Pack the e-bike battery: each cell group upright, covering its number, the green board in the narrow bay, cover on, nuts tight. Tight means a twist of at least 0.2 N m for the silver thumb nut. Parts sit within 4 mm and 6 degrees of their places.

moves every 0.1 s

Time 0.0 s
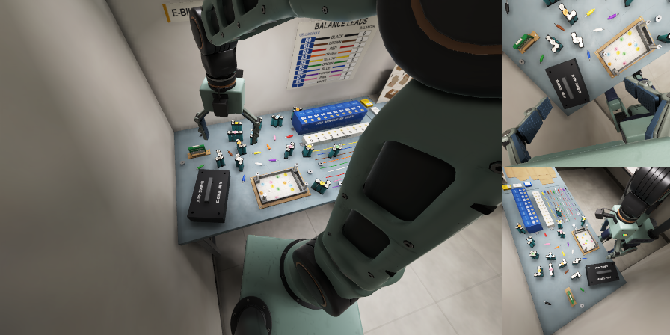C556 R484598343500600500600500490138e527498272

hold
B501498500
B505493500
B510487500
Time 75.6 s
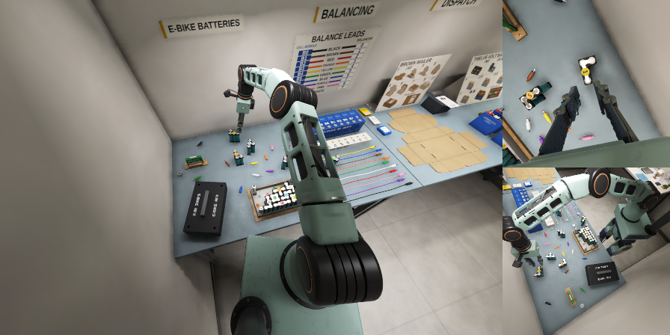C556 R485659422483599499500501600033e526566343

R497513505
hold
R500502501
hold
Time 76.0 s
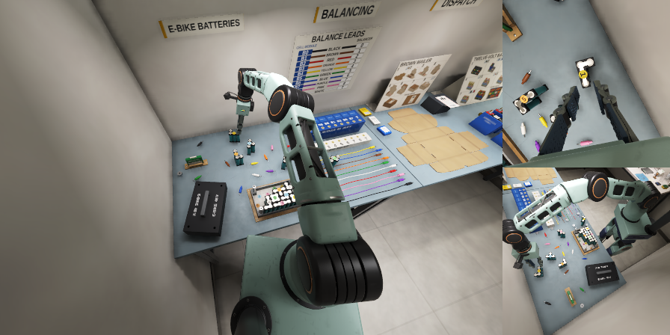C556 R485661423482598500500500600033e525569344

hold
hold
R499504500
R498509500
R497515500
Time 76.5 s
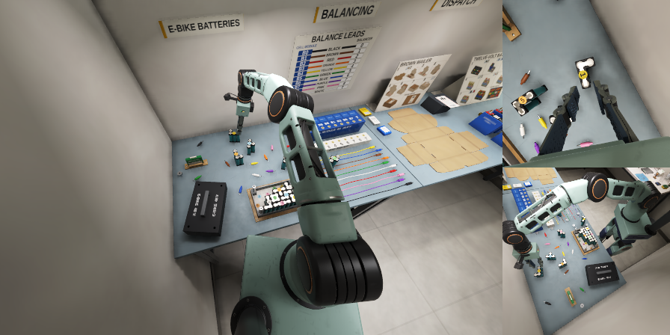C556 R485662423482598500500500600033e525570344

R497517500
R498515500
R499508500
R499504500
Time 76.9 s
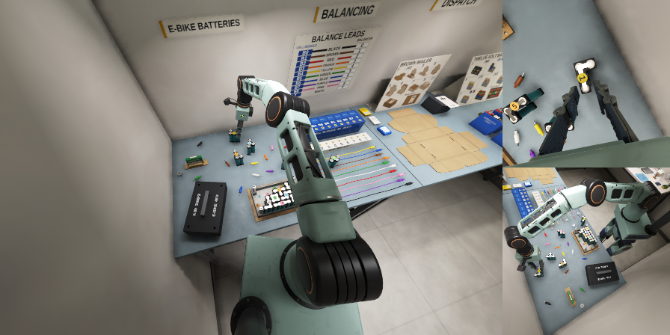C556 R484669423482598500500500600033e524574344

hold
R500500500
R500500500500500500476
hold
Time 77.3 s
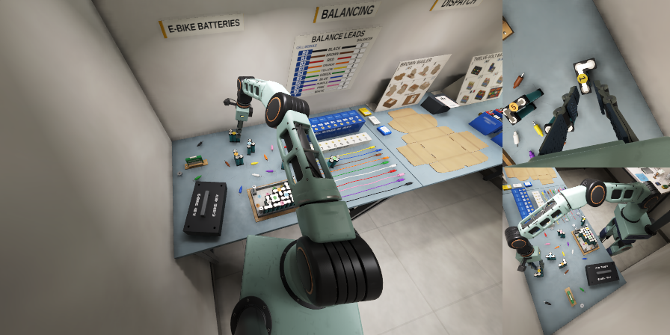C556 R483669423482598500500500600031e524574344

R500500500
hold
hold
hold
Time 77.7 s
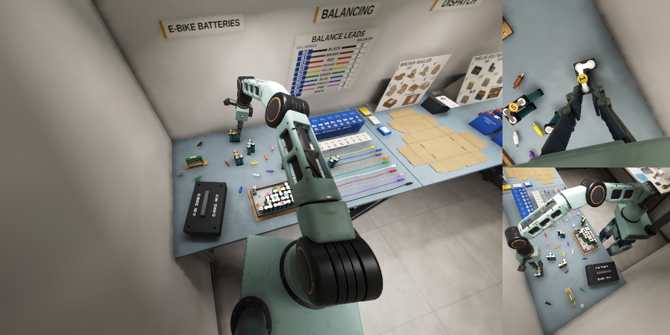C556 R483669423482598500500500600019e524574344

hold
hold
R500493500
R500484500
R500471500
